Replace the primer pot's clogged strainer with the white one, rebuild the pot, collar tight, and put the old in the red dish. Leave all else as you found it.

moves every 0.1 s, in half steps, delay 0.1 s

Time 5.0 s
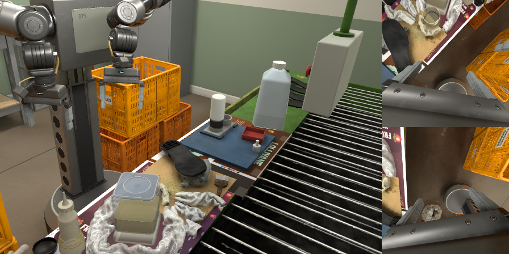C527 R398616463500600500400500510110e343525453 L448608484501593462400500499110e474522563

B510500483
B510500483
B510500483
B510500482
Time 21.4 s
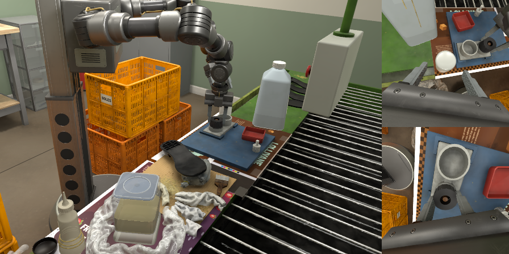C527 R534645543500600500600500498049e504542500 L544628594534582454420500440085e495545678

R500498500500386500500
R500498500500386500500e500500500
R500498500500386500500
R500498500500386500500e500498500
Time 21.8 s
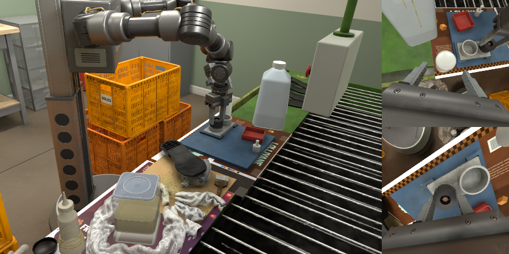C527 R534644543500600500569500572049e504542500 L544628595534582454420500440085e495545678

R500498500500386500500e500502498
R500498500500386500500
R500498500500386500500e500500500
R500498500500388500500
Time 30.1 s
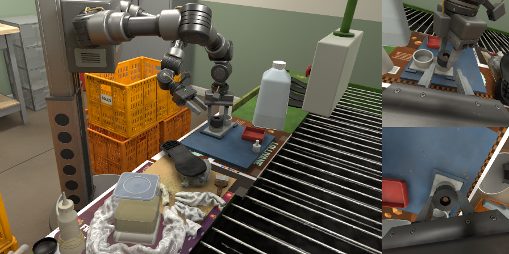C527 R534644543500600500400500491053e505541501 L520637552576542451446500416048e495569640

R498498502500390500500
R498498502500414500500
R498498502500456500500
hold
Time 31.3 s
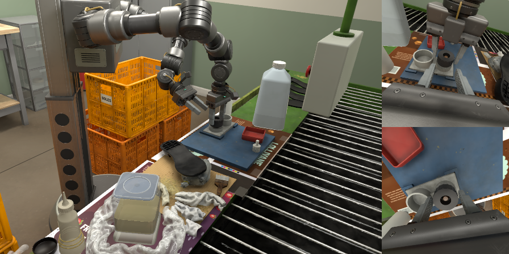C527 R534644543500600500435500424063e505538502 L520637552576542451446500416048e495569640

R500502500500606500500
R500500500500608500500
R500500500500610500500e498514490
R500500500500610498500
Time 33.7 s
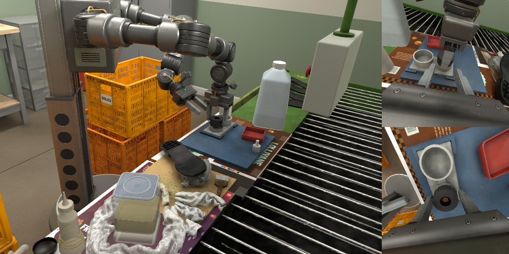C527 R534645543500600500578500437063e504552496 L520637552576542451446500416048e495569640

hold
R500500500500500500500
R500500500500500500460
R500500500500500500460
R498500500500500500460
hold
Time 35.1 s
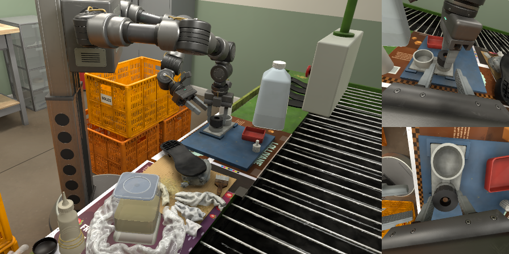C527 R534645543500600500598500483053e504550496 L520637552576542451446500416048e495569640

R500498500500392500500 L500500500
R500498500500390500500e501474508
R500498500500390500500
R500498500500390500500
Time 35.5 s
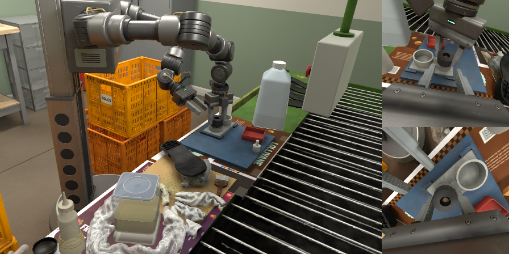C527 R534645543500600500581500559053e504546498 L520637552576542451446500416048e495570640

R500498500500392500500
R500498500500390500500
R500498500500390500500e501492506
R500498500500390500500
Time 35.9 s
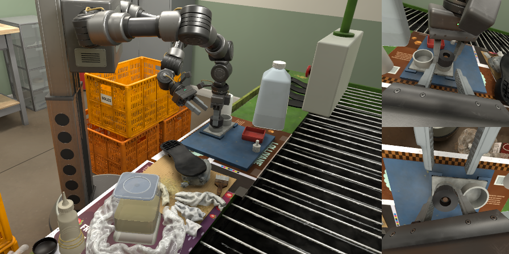C527 R534645543500600500515500599053e505542500 L520637552576542451446500416048e495569640

R500498500500390500500e500502498
R500498500500390500500
R500498500500390500500e500502498
R500498500500388500500
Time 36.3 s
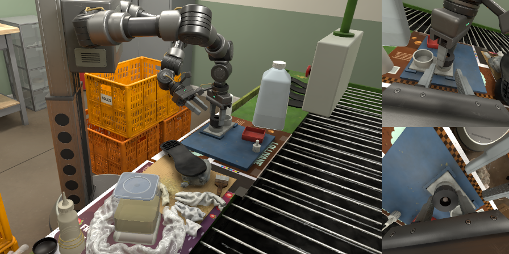C527 R534644543500600500439500579053e505541500 L520637552576542451446500416048e495569640

R500498500500390500500e500498502
R500498502500390500500e500502498
R500498502500390500500
R500498502500390500500e500502498
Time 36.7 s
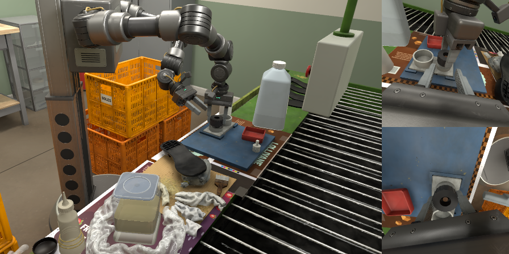C527 R534644543500600500401500511053e504541500 L520637552576542451446500416048e495569640

R500498500500390500500
R498498500500390502500
R498498500500398502500
R498498500500436500500
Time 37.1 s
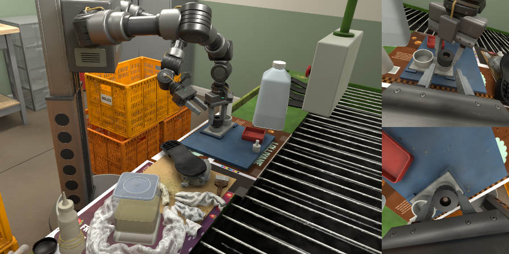C527 R534644543500600500422500437053e504540501 L520637552576542451446500416048e495569640

R498498500500474500500
hold
hold
R498500500500502500510
hold
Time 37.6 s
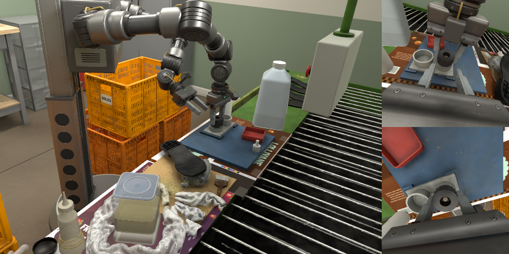C527 R534644543500600500437500423053e504539502 L520637552576542451446500416048e495569640

hold
hold
R500498502500506500500
R500500502500544500500
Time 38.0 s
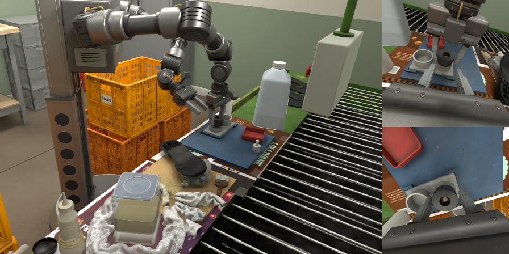C527 R534644543500600500436500423063e504539501 L520637552576542451446500416048e495569640

R500500500500584500500
R500500500500606500500
R500500500500608500500
R500500500500608500500
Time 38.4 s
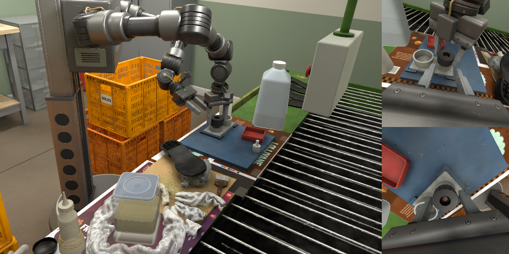C527 R534644543500600500407500464063e504542500 L520637552576542451446500416048e495569640

R500500500500610500500
R500500500500610500500e499516492
R500500500500610500500
R500500500500608500500
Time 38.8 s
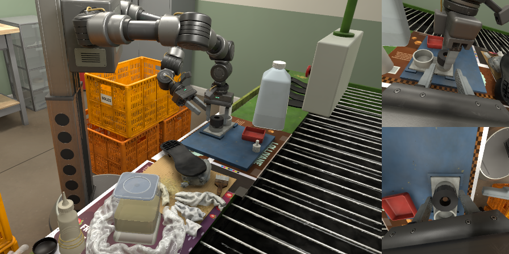C527 R534644543500600500409500542063e504546498 L520637552576542451446500416048e495569640

R500500500500608500500
R500502500500608500500
R500500502500608500500e499514496
R498500500500610500500e500494500
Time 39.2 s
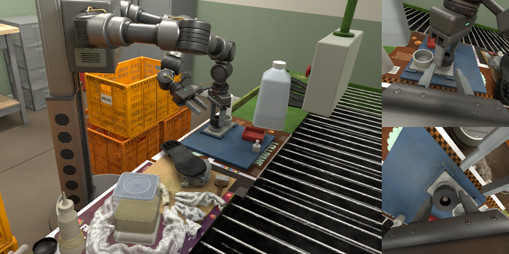C527 R534644543500600500467500594063e504551496 L520637552576542451446500416048e495569640

R500500500498610500500
R500500500500610500500e500502500
R500500502500610500500e500498502 Le500502500
R500500500500610500500
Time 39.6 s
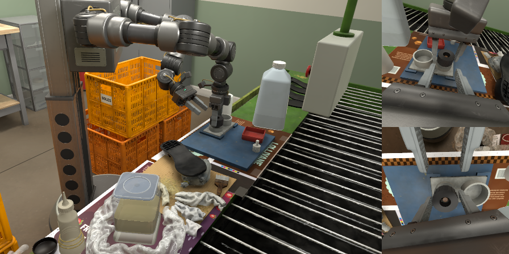C527 R534645543500600500545500589063e504551496 L520637552576542451446500416048e494568640

R498502500500608500500e500500498
R500498500500608500500e500492502 Le500498500
R500500500498610500500
R498500500498610500500e501500504
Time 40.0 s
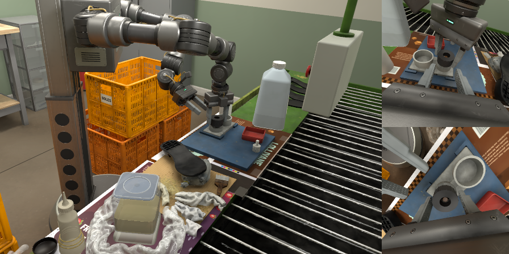C527 R534645543500600500595500530063e504550496 L520637552576542451446500416048e495569640

R500498502500610500500 Le500498500
R500500500500608500500e500502500
R500500500500600500500e500496502
R498502498500564500500
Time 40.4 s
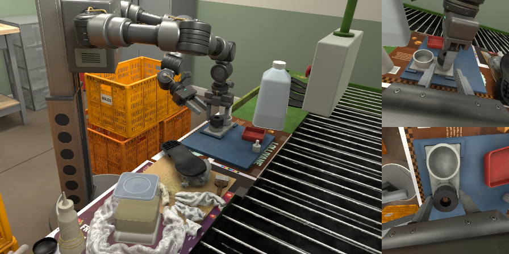C527 R534645543500600500588500452063e504551496 L520637552576542451446500416048e495569640

R500498502500524500500
hold
hold
R498500500500500500460
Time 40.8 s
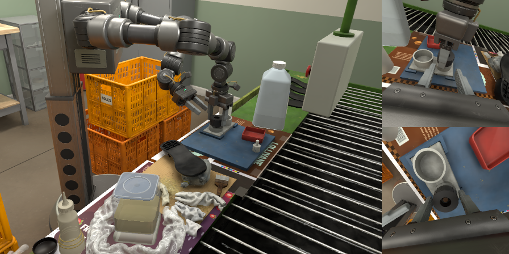C527 R534645543500600500571500429063e504551497 L520637552576542451446500416048e495570641

R500500500500500500460
R500500500500500500460
R500500500500500500490
R500500500500492500490
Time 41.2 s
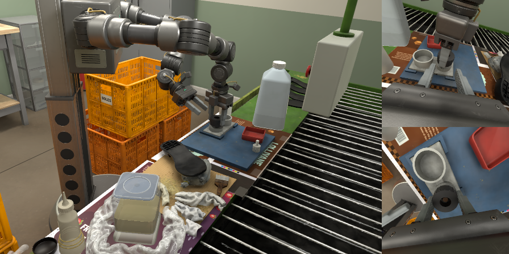C527 R534645543500600500570500429053e504551497 L520637552576542451446500416048e495570640

R500500500500456500490
R500500500500416500500e500480502
R500500500500394500500
R500500500500390500500
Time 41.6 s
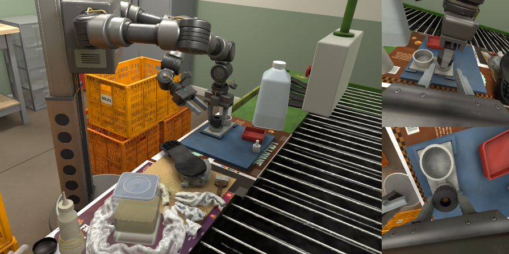C527 R534645543500600500589500454053e504549497 L520637552576542451446500416048e495570640

R500500500500390500500e501480506
R500500500500392500500
R500500500500390500500
R500500500500392500500e502480512
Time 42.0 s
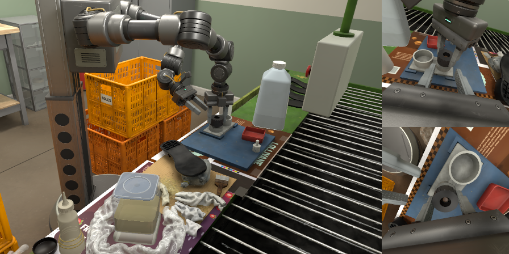C527 R534645543500600500595500532053e504545499 L520637552576542451446500416048e495569640

R500500500500390500500
R500500500500390502500e501494504
R500500500500390502500
R500500500500392500500e500504500
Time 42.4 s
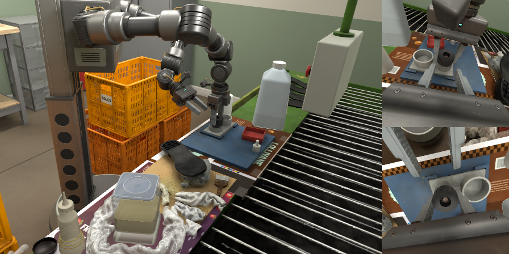C527 R534644543500600500543500590053e505542500 L520637552576542451446500416048e495569640

R500500500500390500500
R500500500500390502500e500502500
R500500500500388500500
R500500500500390500500e500500500
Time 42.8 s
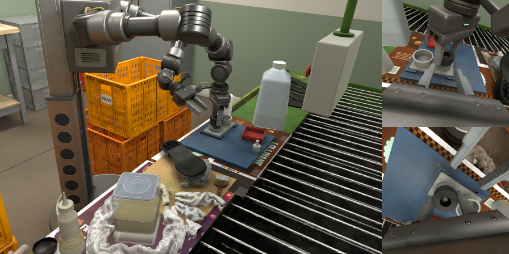C527 R534644543500600500466500594053e504541500 L520637552576542451446500416048e495569640

R500500500498390500500e502508502
R500500500500390500500
R500500500500390500500e500502500
R500500500500390500500
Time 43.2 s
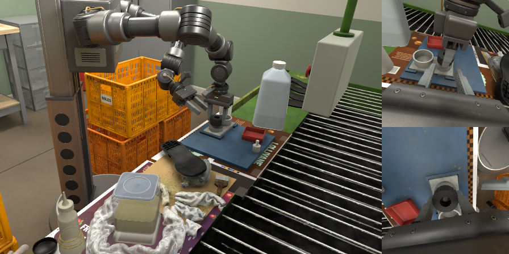C527 R534644543500600500408500540053e504541500 L520637552576542451446500416048e495569640

R500500500500390500500e500500502
R500500500500390500500e500500500
R500500500500392500500
R500500500500398500500
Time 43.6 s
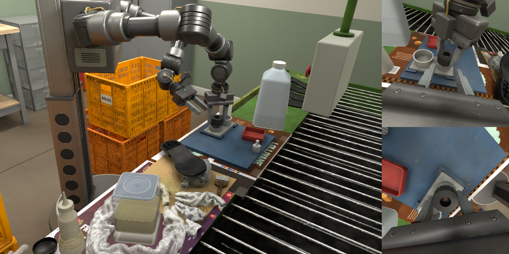C527 R534644543500600500407500462053e504541500 L520637552576542451446500416048e495569640

R498500502500436500500
R498500502500476500500
hold
R500500500
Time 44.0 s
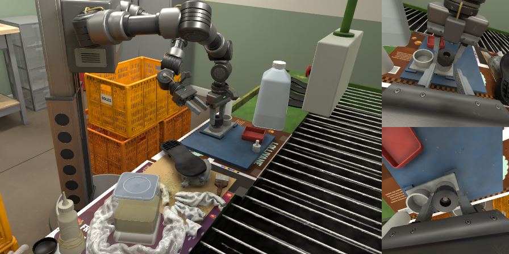C527 R534644543500600500436500423053e504539501 L520637552576542451446500416048e495569640

R500498500
R500484500
R500466500
R503450491500504500500
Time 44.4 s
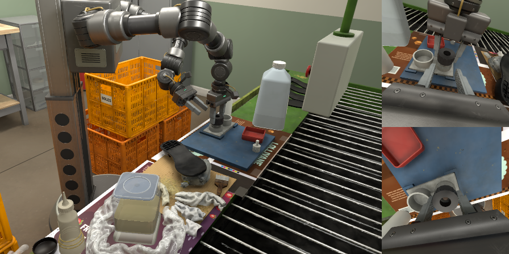C527 R534642543500600500436500423053e504539501 L520637552576542451446500416048e495569640

R508442478498510500500
R520458452500522500500
R530482426500532500500
R534506413500536500500
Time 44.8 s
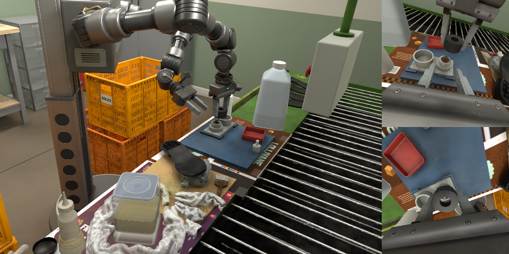C527 R537633536500600500428500431053e501532497 L520637552576542451446500416048e495569640

R534522415500538500500
R525546435500536500500
R517562456498534500500
R508562478498526498500
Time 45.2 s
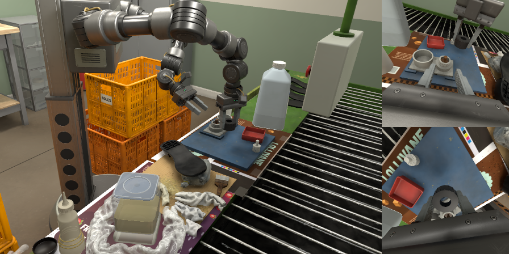C527 R543639520499600500412500452053e499538490 L520637552576542451446500416048e495569640

R505548491500518498500
R500526498500510498500
R498510500
R498502502500500500500
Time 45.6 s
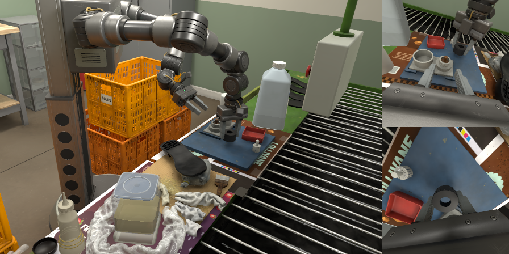C527 R545648518500600500407500463053e501545489 L520637552576542451446500416048e495569640

hold
hold
hold
R500512500
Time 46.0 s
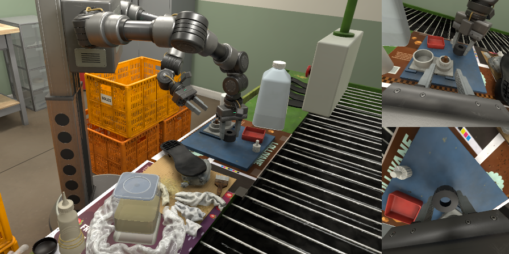C527 R544648518500600500407500463053e501546490 L520637552576542451446500416048e495569640

R500526500
R500532500
R500526500
R500514500
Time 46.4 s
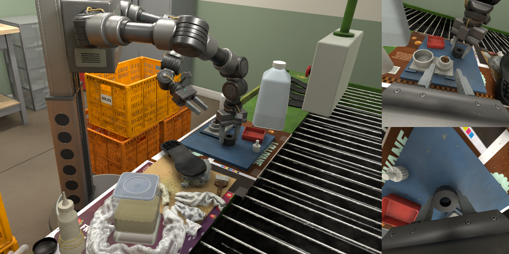C527 R544653518500600500407500463053e501549490 L520637552576542451446500416048e495569640

hold
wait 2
R500500500500500500511
hold
hold
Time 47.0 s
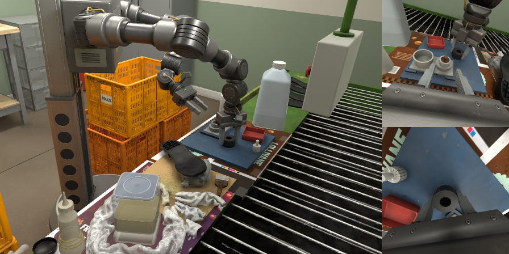C527 R544654518500600500407500463053e501550491 L520637552576542451446500416048e495569640

hold
hold
hold
R500498500
R500482502
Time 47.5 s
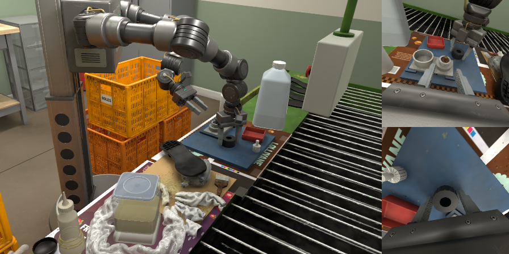C527 R545655518500600500407500463064e501550491 L520637552576542451446500416048e495569640

R500462502e494484491
R498438502500494500500e489472484
R495426507500488500500e490458492
R488430526500478500500
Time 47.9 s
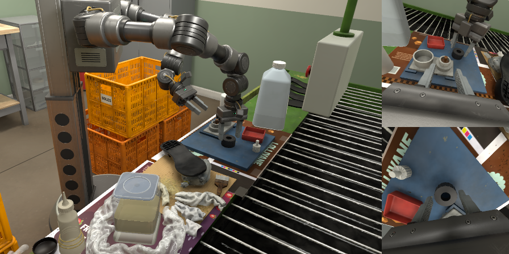C527 R545647518500600500408500462064e500546489 L520637552576542451446500416048e495569640

R480442550500470500500
R473464568500466500500
R471484578500466502500
R471500576500468502500
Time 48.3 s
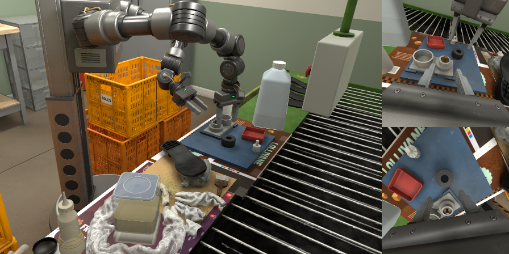C527 R540635527501600500417501444064e500538490 L520637552576542451446500416048e495569640

R471506570500470500500
R478514550500476500500
R487518533500484500500
R494514513500492500500
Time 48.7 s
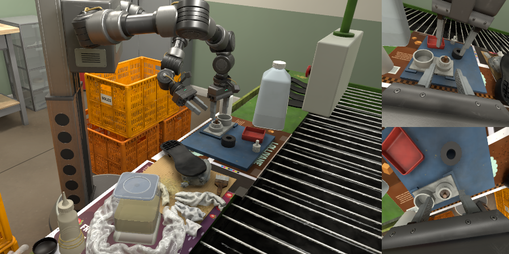C527 R534636541500600500431500428064e503537498 L520637552576542451446500416048e495569640

R498508502
hold
hold
R498500500
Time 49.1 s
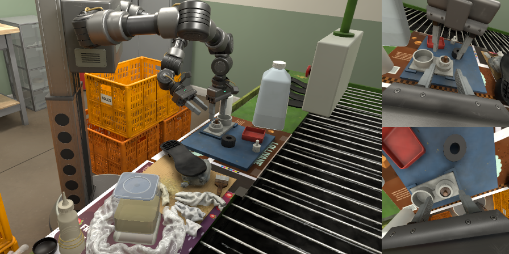C527 R534638543500600500434500425064e503538499 L520637552576542451446500416048e495569640

hold
R500502500500500500460 L502500500
R500508500500500500460 L509502494
R500514500500500500460 L516506487e498512498
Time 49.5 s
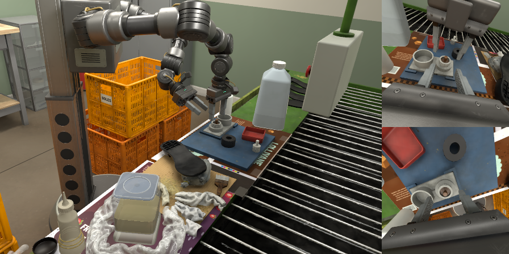C527 R534639543500600500434500425064e503539499 L520637552576542451446500416048e495569640

R500518500500500500460 L525512481e493528497
R500520500500500500472 L534516476e493532497
R500520500 L538518475e491536493
R500516500 L536518473e490534492
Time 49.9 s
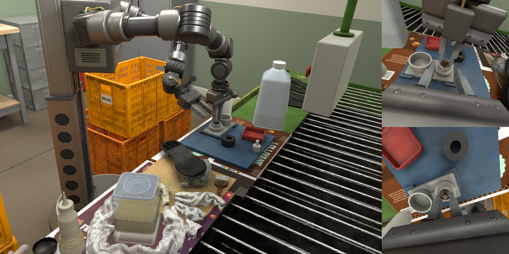C527 R534643543500600500434500425018e504541499 L527640547576542451446500416048e494573639

R500508500 L534520476e488536488
L530520476e486540490
L522522484500498500500e486536490
L513518492e491526493
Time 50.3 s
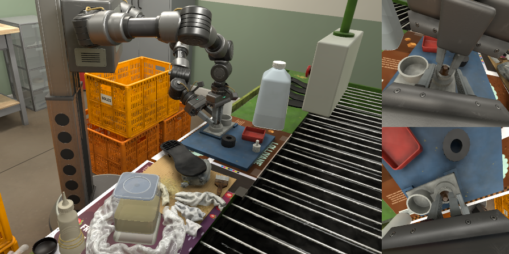C527 R534644543500600500434500425018e504542500 L534644543576542451446500416048e491581637

L506510497
hold
hold
hold
hold
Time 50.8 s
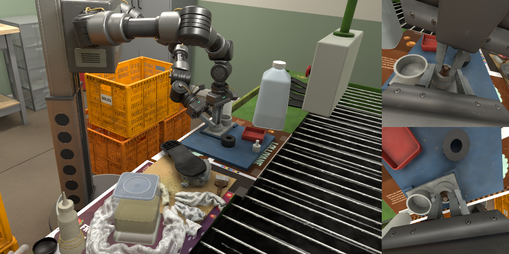C527 R534644543500600500434500425018e504542500 L535646542577542452447500415048e490585636

R500500500500500500482 L500500500500500498460
L500500500500500500460
L500500500500500500460
L498500500500500500490
L498500500500500500490
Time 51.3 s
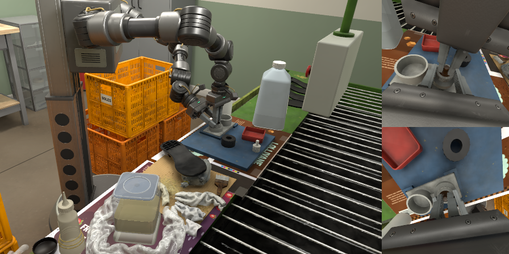C527 R534644543500600500434500425011e504542500 L535646542577542452447500415040e490585636

L498506500500500500490
R500498500 L498512500e494516501
R500488500 L498514500
R500476500
R500466500
